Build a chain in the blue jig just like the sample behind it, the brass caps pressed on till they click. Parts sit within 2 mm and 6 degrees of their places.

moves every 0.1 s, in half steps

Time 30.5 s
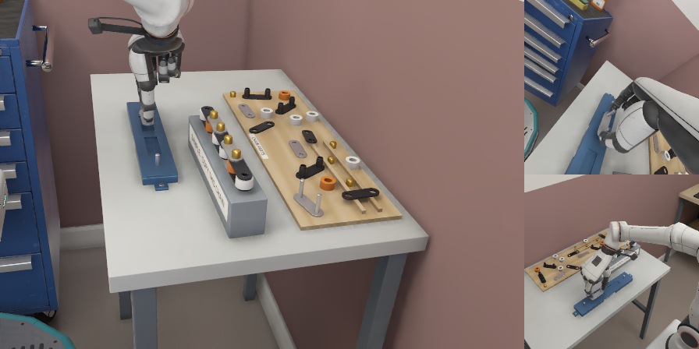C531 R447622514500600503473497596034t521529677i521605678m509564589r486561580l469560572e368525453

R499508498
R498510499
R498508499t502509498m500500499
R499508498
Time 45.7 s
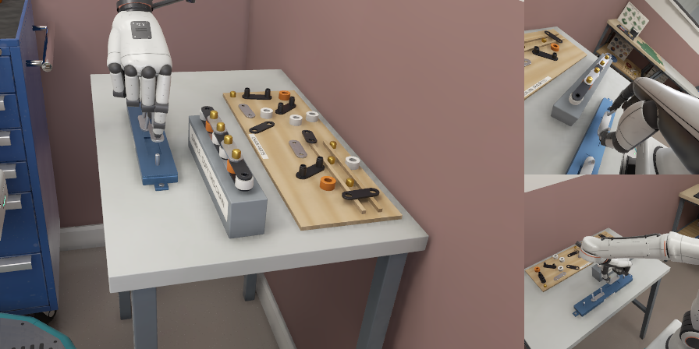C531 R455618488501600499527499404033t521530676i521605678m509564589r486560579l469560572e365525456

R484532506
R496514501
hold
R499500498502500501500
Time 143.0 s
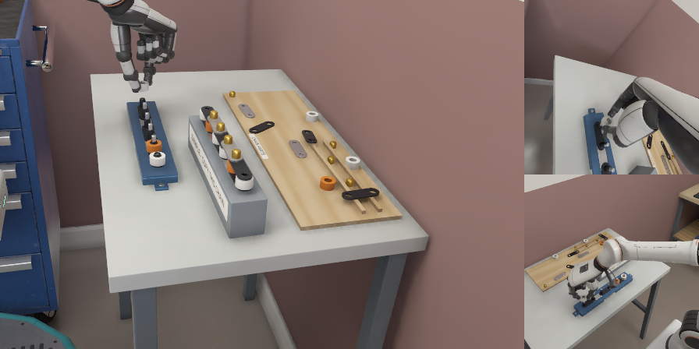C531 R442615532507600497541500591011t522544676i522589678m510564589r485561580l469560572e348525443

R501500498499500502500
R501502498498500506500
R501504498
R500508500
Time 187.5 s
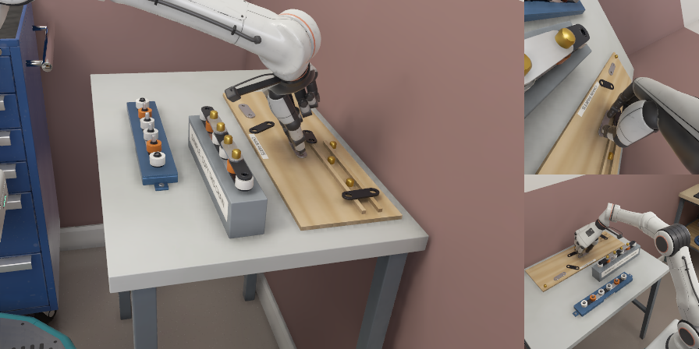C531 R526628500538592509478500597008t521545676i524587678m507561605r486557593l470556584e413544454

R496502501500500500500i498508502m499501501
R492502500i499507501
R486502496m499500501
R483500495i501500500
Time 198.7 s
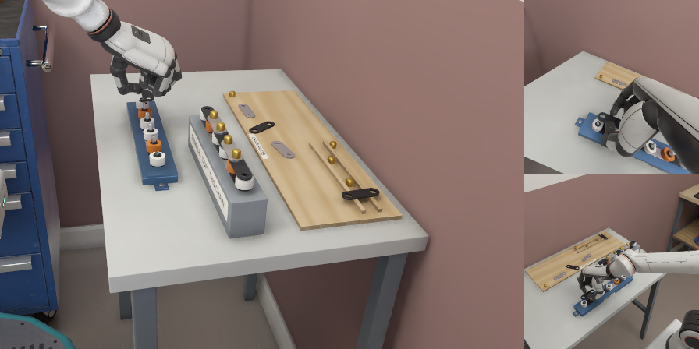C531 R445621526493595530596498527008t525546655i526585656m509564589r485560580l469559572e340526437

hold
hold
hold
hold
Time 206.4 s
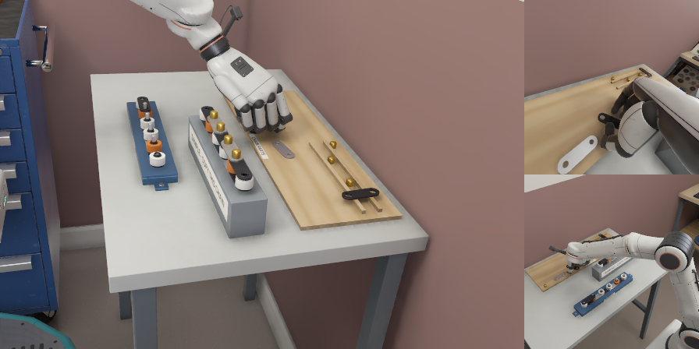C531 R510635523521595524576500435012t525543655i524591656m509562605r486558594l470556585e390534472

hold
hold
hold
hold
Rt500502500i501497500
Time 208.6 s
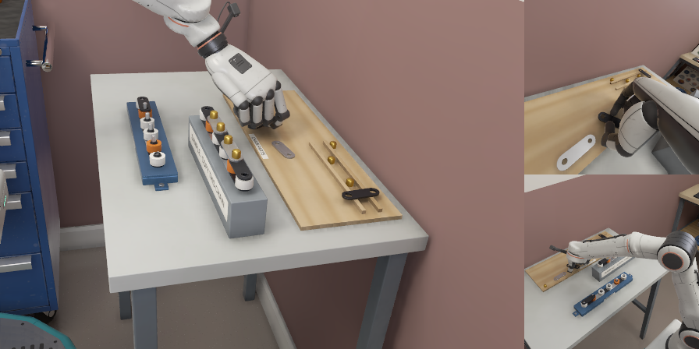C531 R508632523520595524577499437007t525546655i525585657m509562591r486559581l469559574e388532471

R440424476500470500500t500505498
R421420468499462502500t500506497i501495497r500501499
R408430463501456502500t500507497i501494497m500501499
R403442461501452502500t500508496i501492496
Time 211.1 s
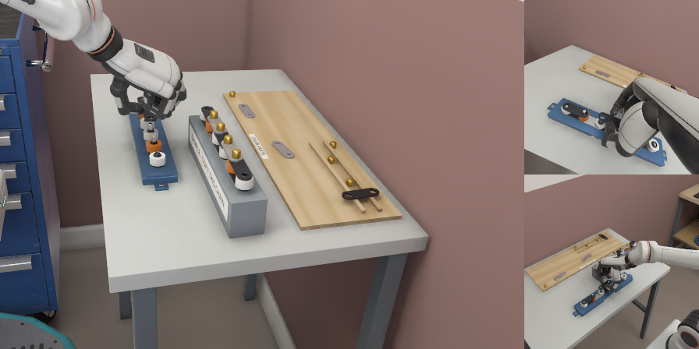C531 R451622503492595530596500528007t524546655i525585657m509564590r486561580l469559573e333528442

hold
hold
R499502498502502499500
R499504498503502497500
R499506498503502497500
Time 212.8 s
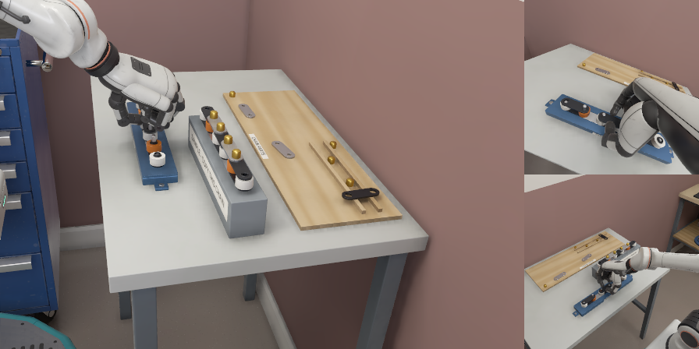C531 R451628503494594532596497526007t524546655i525585657m509564590r486561580l469559573e334527442

R508502502
hold
R499502498
Rt501506498i501496498
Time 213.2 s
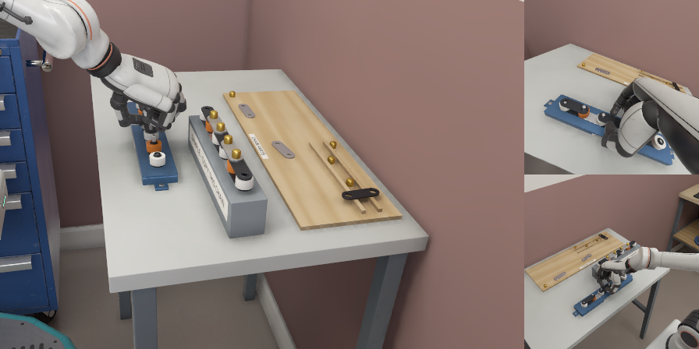C531 R451628503494594532596497526008t524546655i525585656m509564590r486561580l469559573e335527443

hold
R498500499t501505499i501496498
hold
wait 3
Rt500502499i500498499
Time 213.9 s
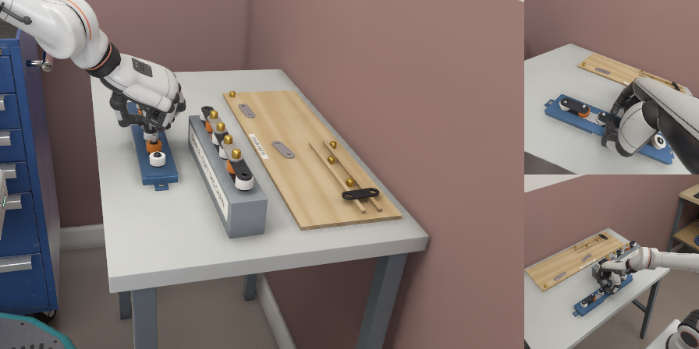C531 R451628503494594532596497526007t525546655i526585656m509564590r486561580l469559573e334527443

Rt500499500i500501500
hold
Rt500498500i500502500
Rt500497500i500503500
Ri499504500m500499504r500499502l501498503
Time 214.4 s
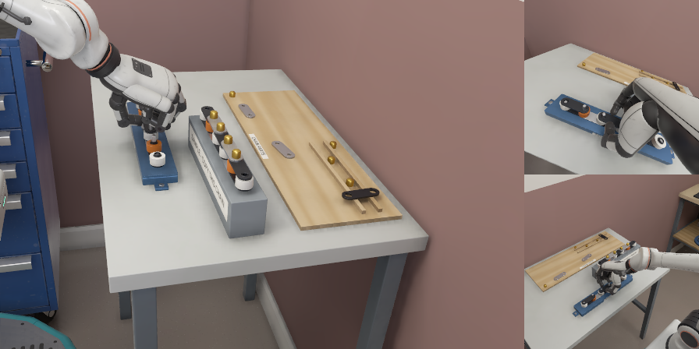C531 R451628503494594532596497526010t524544655i525587656m509564590r486561580l469559573e334527443

Rm500499508r500497508l501497504
Rm500500509r500499506l501496505
Rm500500508r500500505l501499506
Rm500499507r500500503l500500505
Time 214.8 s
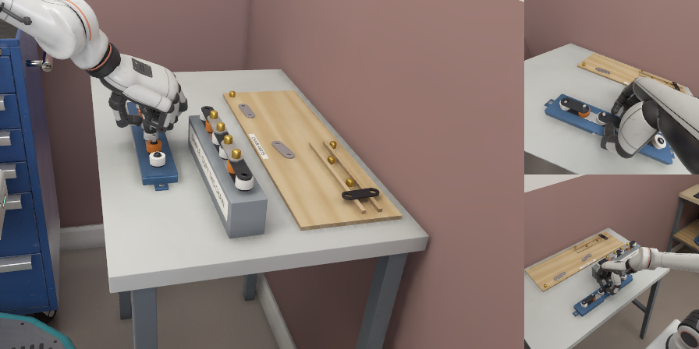C531 R451628503494594532596497526013t524542655i525590657m509563600r486559588l470555579e334527443

R501492498m499500503r500500503l500501504
R502484499m499500503r500500503l500500503
R514464493500506500500r500499502
R531442486500512500500r500499502
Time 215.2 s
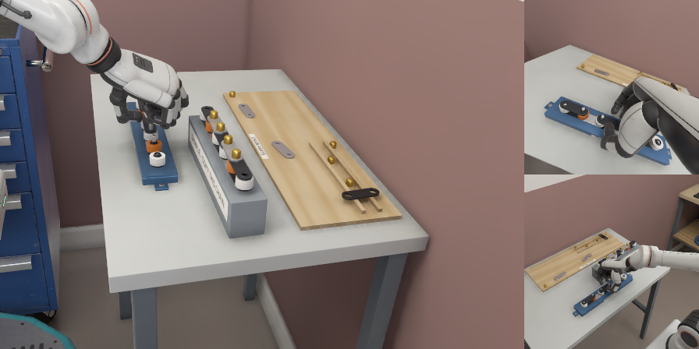C531 R452624502494594532597497525013t524542655i525591657m508562605r486559592l469556584e333527442

R555426473502522501500l501500501
R579424461501534502500r500499502
R597432454501542502500
R607444450502546501500
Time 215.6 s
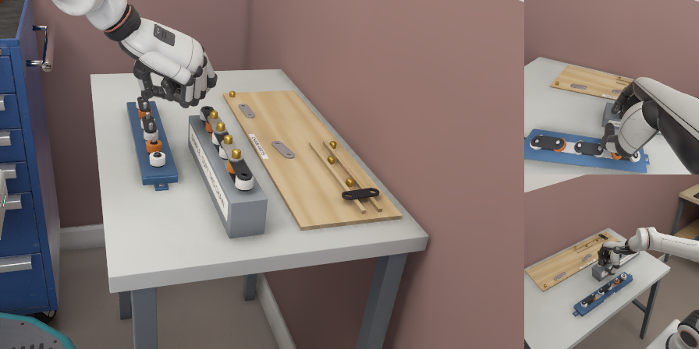C531 R468608495501594535600498502013t524542655i525591657m508562605r486557594l470556585e337526444

R614464448502548499500
R620480445502550499500
R621502443501552498500
R618518445501552496500
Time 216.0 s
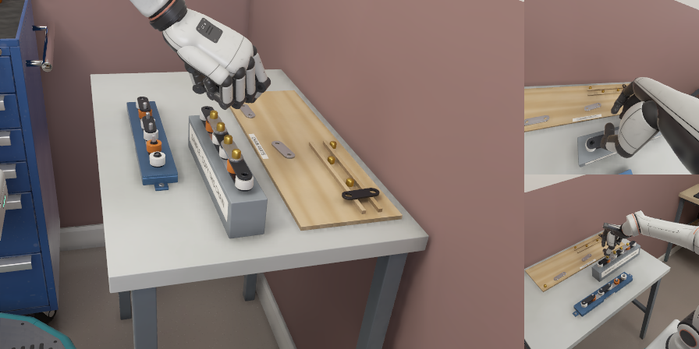C531 R494604483512593535594500466013t524542655i525591657m508562605r486557594l470556585e354524449

R615534448501552496500
R614546448501550496500
R614554448500550494500
R611554451500550494500
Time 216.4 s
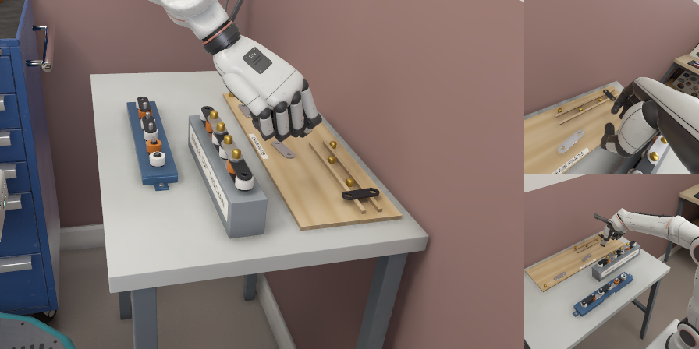C531 R520612472525592530575501434013t524542655i525591657m508562605r486557594l470556585e378527453

R612556452500552494500
R611554451499550496500
R603552455499546496500
R589548462500540494500
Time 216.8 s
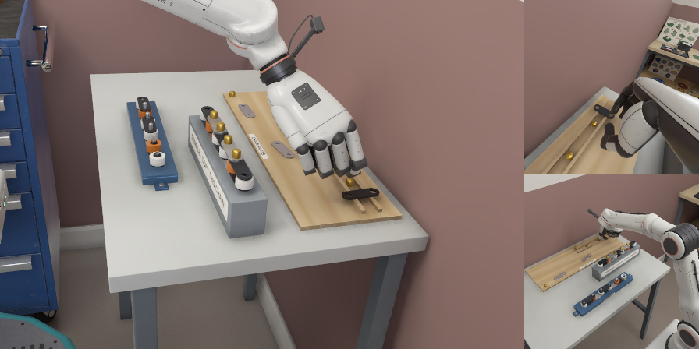C531 R541622462534591522551501414013t524542655i525591657m508562605r486557594l470556585e404538458

R561536473500528494500
R533522484499516496500
R512508493499508498500
R502504499
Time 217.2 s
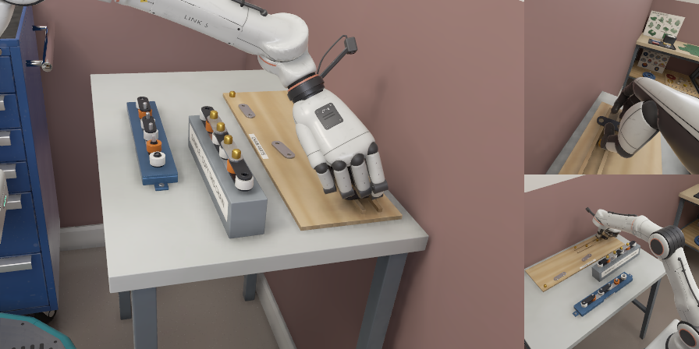C531 R553629457539591515534501406013t524542655i525591657m508562605r486557594l470556585e414546459

hold
hold
R500504500
R500510500
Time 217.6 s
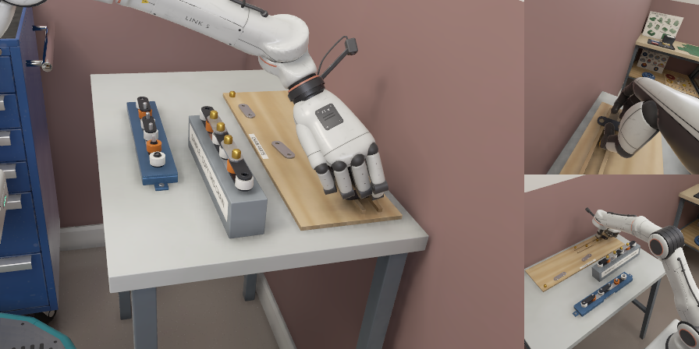C531 R554629457540590515534501406013t524542655i525591657m508562605r486557594l470556585e414546460

R499514502
R498516501
R498512499
R499508498
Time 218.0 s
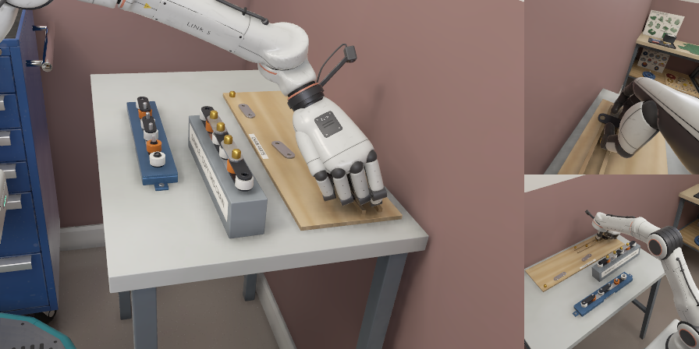C531 R554633457540591515534500406013t524542655i525591657m508562605r486557594l470556585e415547460

hold
hold
hold
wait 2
R498496501
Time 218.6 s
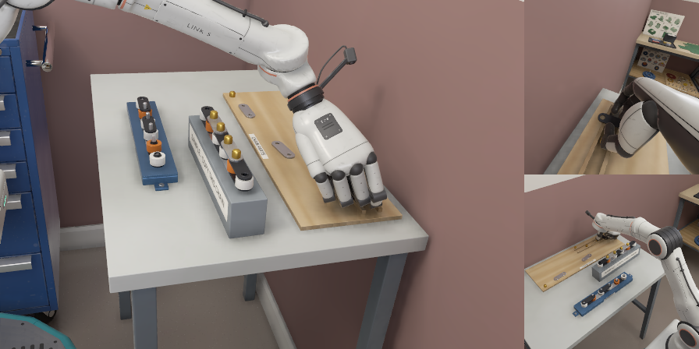C531 R554633457540591515534500406013t524542655i525591657m508562605r486557594l470556585e415547460

hold
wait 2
Rt500505500i501495500
hold
Ri500495500
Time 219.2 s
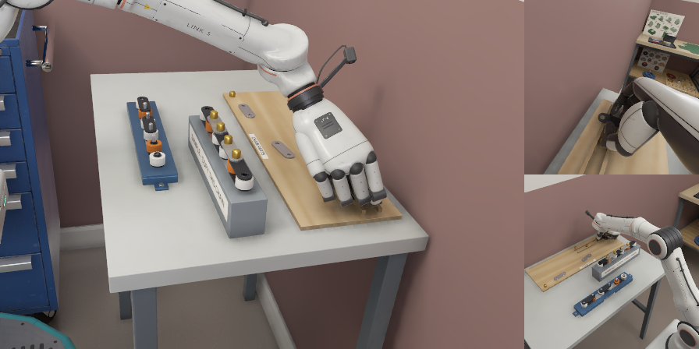C531 R554633457540591515534500406007t525546655i525587657m508562605r486557594l470556585e415547460

Rt500498500i500495500
Ri500498500
Rt500501498i500497498m500500499r500500499l500500499
Rt501508497i501493496m501500496r500500496l500500496
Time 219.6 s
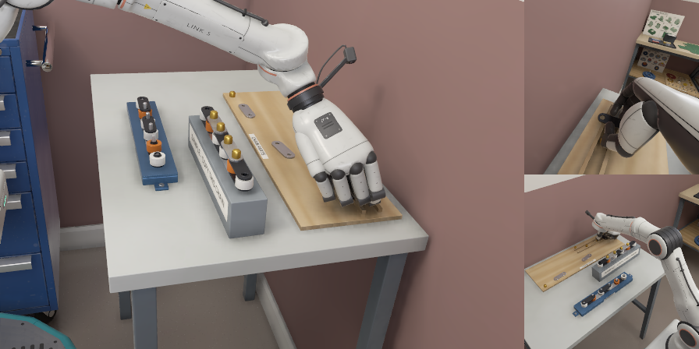C531 R554633457540591515534500406007t524545655i525584657m508562605r486557594l470556585e415547460

Rt501510497i502491496m501500495l501500496
Rt501510496m500500495r500500496l501501496
Rm500500495r500500496l501501496
Rm500500496r500500496
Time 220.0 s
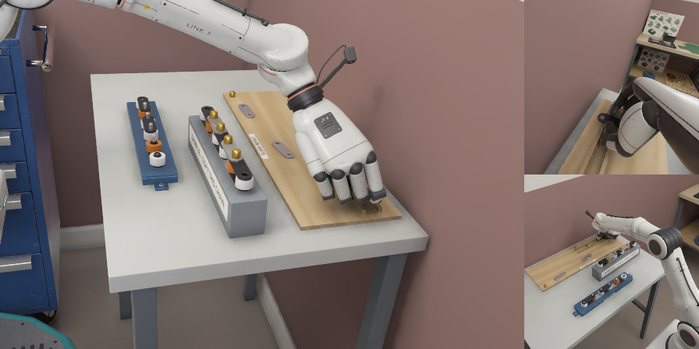C531 R554633457540591515534501406006t525546655i526584657m509562598r486557588l470557579e415547460

Rm500500496r500501496l500501497
Rm500500496r499501496l500501497
Rm500500496r499501496l500501497
Rm500501496r499501496l500501497
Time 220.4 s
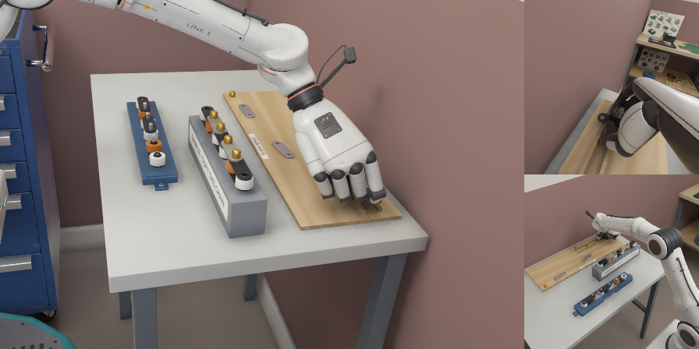C531 R554633457540591515534501406006t525546655i526585657m509562593r486558584l470558575e415547460

R496494499499498498500
R496488499m500502498r500502498l500501498
R485476502500494500500
R465464505499486502500
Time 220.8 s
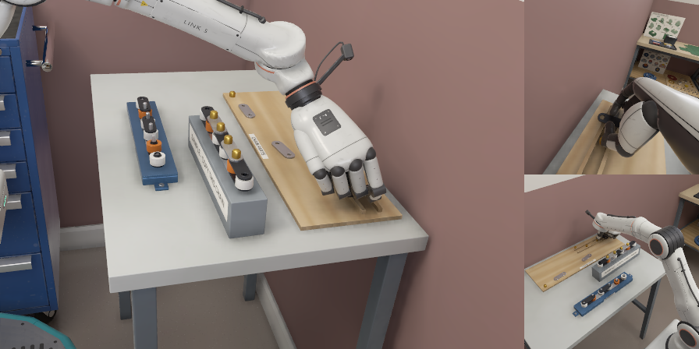C531 R553632457540590515536500407007t525546655i526585657m509564590r486560580l469559573e413545459

R442450509500476500500m500500499r500502499
R420444514502464501500
R403442515502456501500
R394440517501452502500
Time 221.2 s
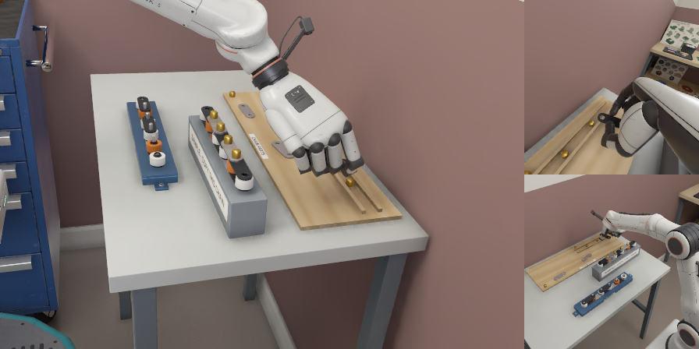C531 R537620461535590525558499419008t525546655i526585657m509564589r486561579l469559572e394532455

R393442519501452502500
R404448518501456502500
R413454516501460502500
R417460515501462502500
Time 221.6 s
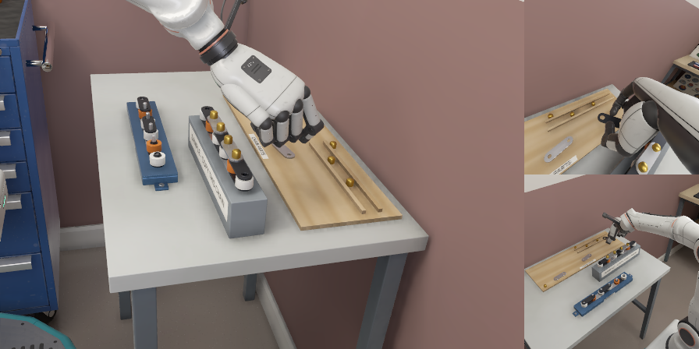C531 R515609465526590534581499441008t525546655i526585657m509564589r486561579l469559572e371525450

R417464515501462502500
R419470516501462502500
R417478517501460502500
R414488518503458503500
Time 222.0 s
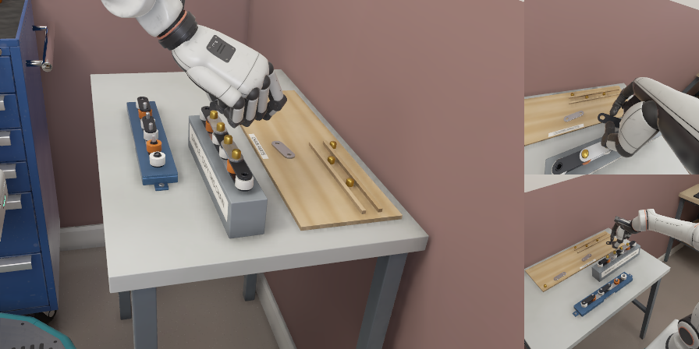C531 R499604469517591539593499463008t525546655i526585657m509564589r486561579l469559572e354524449

R412496520503456505500
R403508522501454504500
R401524523501454502500
R401546523503452503500
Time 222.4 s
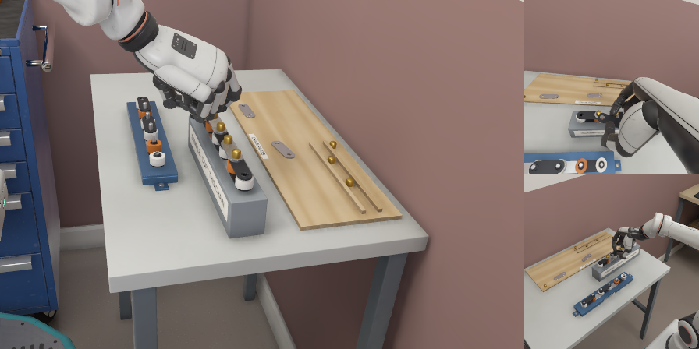C531 R478605473503591541600499494008t525546655i526585657m509564589r486561579l469559572e341525450

R409560521503456503500
R429562518503464503500
R449554513503474505500
R474538505501486504500
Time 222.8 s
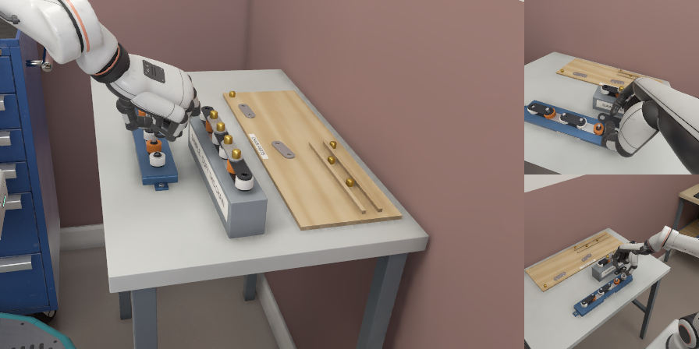C531 R459618478490591541597500524008t525546655i526585657m509564589r486561579l469559572e339526451

R489522503501494502500
R496508501
hold
R500500500499498502500
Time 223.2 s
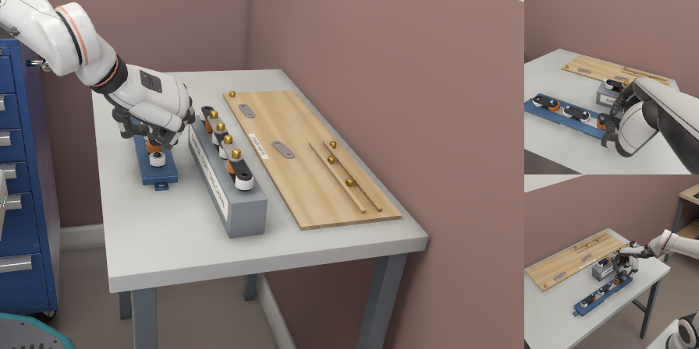C531 R457621478489591541596500526008t525546655i526585657m509564589r486561579l469559572e340526451

hold
hold
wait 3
R501500498
hold
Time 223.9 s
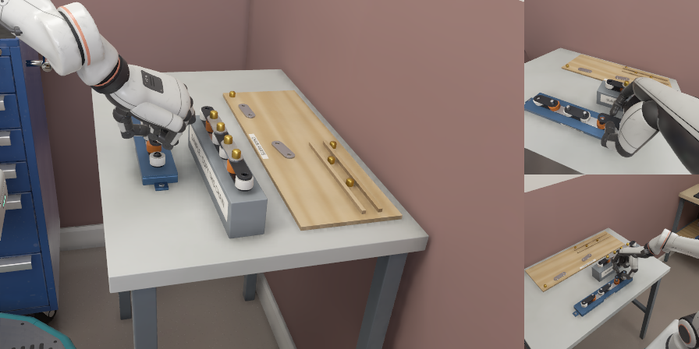C531 R458621478488591540596501527008t525546655i526585657m509564589r486561579l469559572e341526451

hold
hold
R500500500501502498500
R502502501499502496500
R500506500499502496500
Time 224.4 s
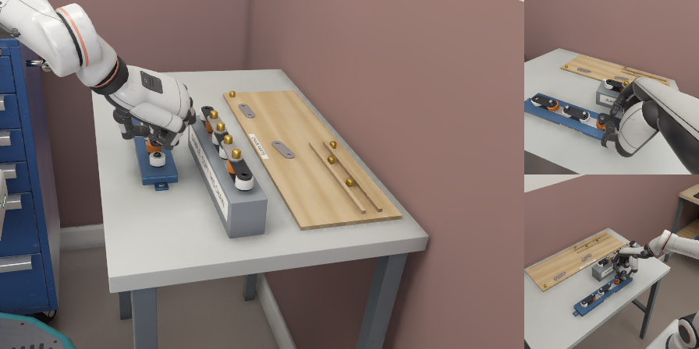C531 R458622478489591540596500526008t525546655i526585657m509564589r486561579l469559572e340526451

R500508500
R500508500
R500508500
R501508498
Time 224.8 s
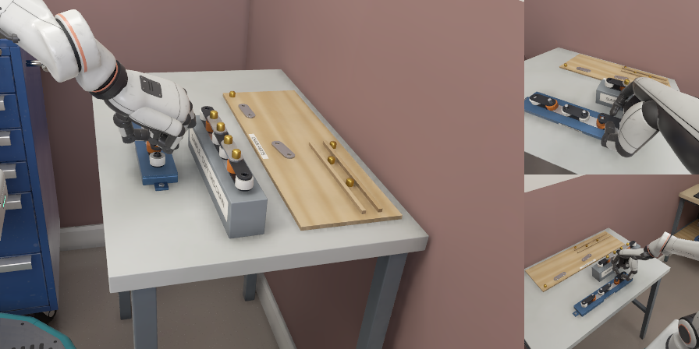C531 R458624478490591540597499526008t525546655i526585657m509564589r486561579l469559572e340526451

R501508498
R500510500
R500510500
R498508499
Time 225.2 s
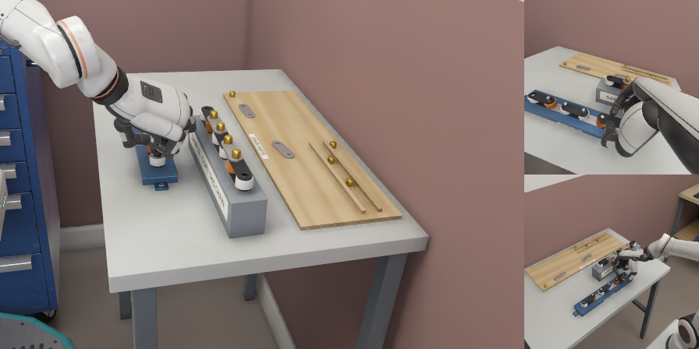C531 R458626478490591540597499526008t525546655i526585657m509564589r486561579l469559572e342525451

R498508499
R498506499
R497504497
R499502498
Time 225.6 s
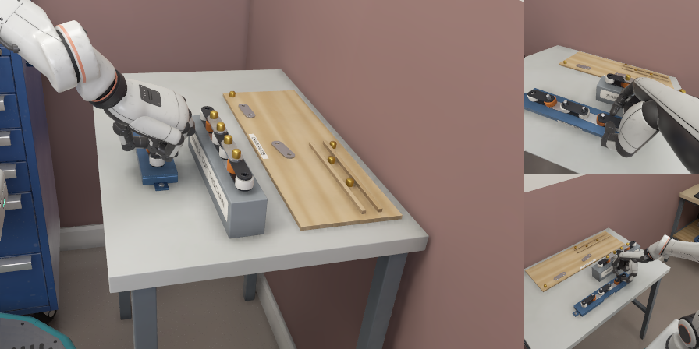C531 R458628478490591540597499526007t525546655i526585657m509564589r486561579l469559572e342525451

R504502501
R508500502
R502500501
R498502499
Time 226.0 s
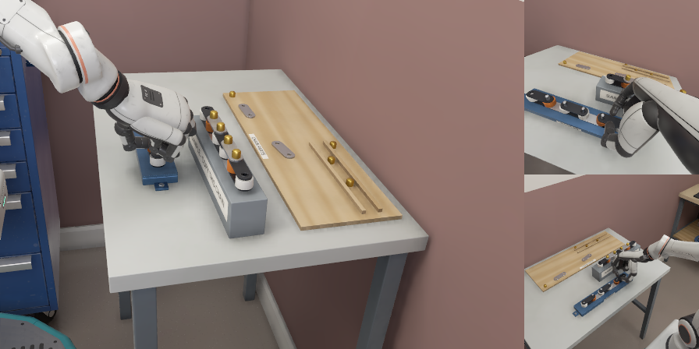C531 R458628478490591540597499526008t525545655i526584657m509564589r486561579l469559572e343525451

hold
hold
Rt501507498i500494497
Rt500502499i500499499
Rt500499500i500501500
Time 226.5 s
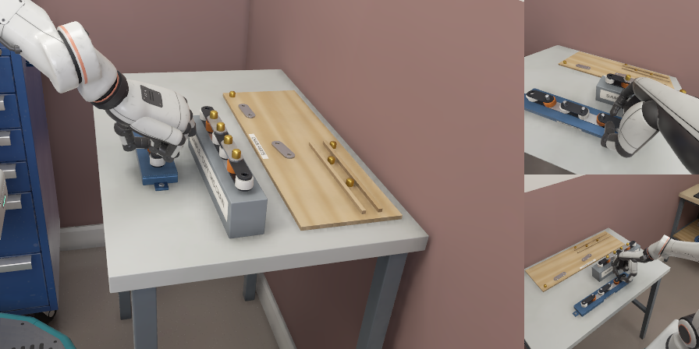C531 R458628478490591540597499526008t525545655i526584657m509564589r486561579l469559572e343525451

Rt500498500i500502500
Rt500497500i500503500
Rt500497500i500503500m500500501r500500501l500500501
Ri499504500m500499507r500500504l500499502
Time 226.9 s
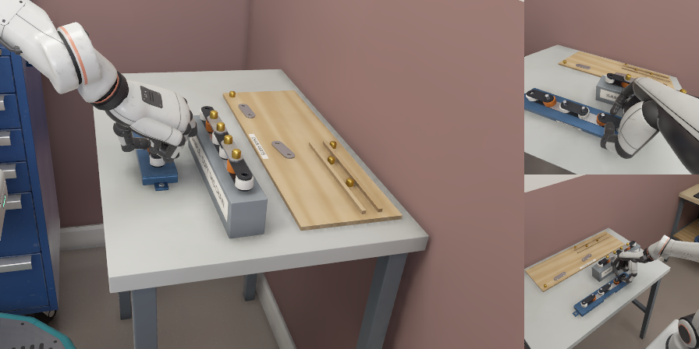C531 R458628478490591540597499526012t525543655i526587657m509564589r486561580l469559572e343525451

Rt499500500m500499508r500497508l501497508
Rm500500508r500498505l501498505
Rm500500508r500497508l501498507
R499496498m500499507r500498506l501499506
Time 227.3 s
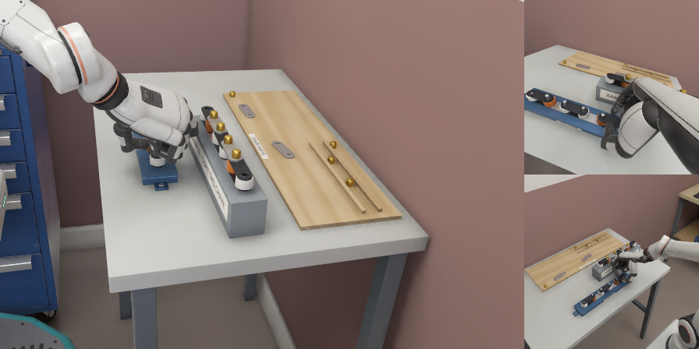C531 R458628478490591540597499526013t524542655i525590657m509563600r486558588l469556579e343525451

R499490498m500500503r500498505
R500478500m500500502r500500503
R500458500m500500502
R506438502
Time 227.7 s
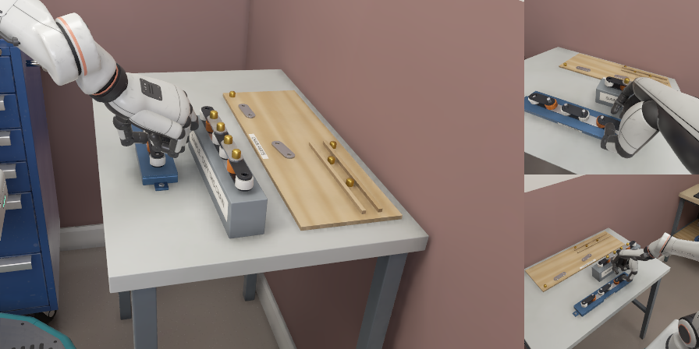C531 R458623478491591540597499526013t524543655i525590657m509562604r486557594l470555584e340526451

R517420505498498499500
R538414512498496499500
R565420522496494499500
R591434533496490501500
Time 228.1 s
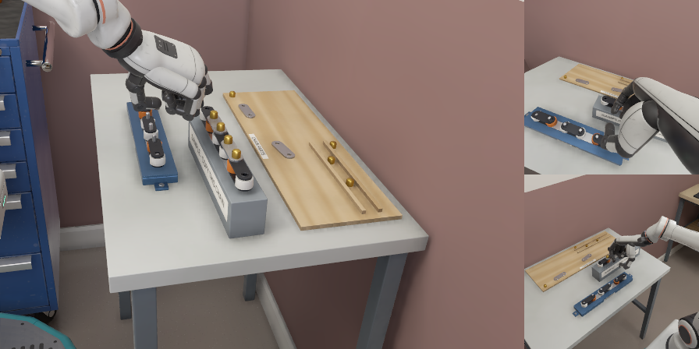C531 R466606481491592538596498528013t524543655i525590657m509562605r486557594l470556584e342525450

R609456540496488501500
R619480542496490499500
R619504542497490497500
R615526541497490495500
